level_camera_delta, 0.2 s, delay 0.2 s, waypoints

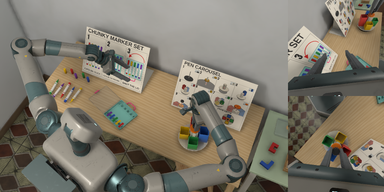R 207 1614 851, 0 100 0, -19 0 98, 30. L -153 1561 1162, 64 76 4, 7 0 -100, 80. Base. Camera 1775, -3 84 54, 100 4 0

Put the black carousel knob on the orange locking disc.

R499501497499502499490 L500499500500501500500 B499500500
